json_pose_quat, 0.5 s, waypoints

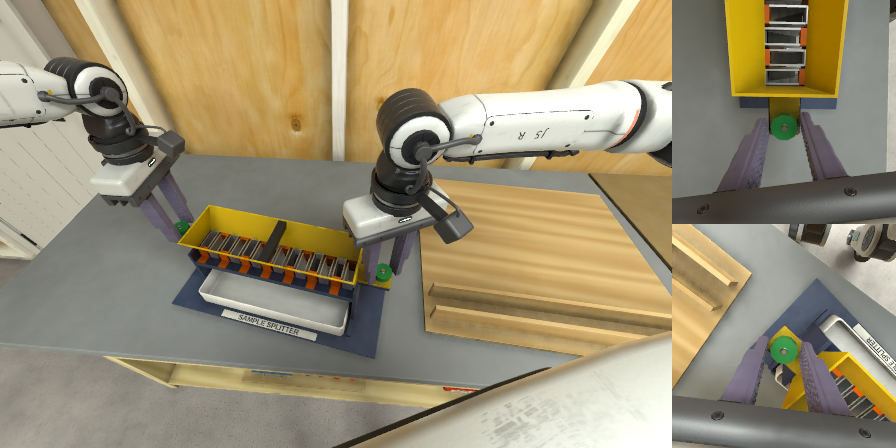R 356 -172 143, -1 -1 -100, -6 100 -1, 39. L 564 164 144, 0 0 -100, -92 38 0, 38. Base. Head -17 48. Camera 145 -23 540, 63 -20 -75, -30 -96 0
{"right": {"position": [0.356, -0.172, 0.143], "rotation": [0.008, 0.030, -0.999, 0.007], "gripper": 0.039}, "left": {"position": [0.564, 0.164, 0.144], "rotation": [0.001, -0.556, 0.831, -0.002], "gripper": 0.038}, "base": [0.000, 0.000, 0.000], "head": [-0.301, 0.846]}

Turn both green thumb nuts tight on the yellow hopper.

{"right": {"gripper": 0.000}, "left": {"position": [0.564, 0.163, 0.143], "rotation": [-0.001, -0.556, 0.831, 0.000], "gripper": 0.000}, "head": [-0.299, 0.846]}
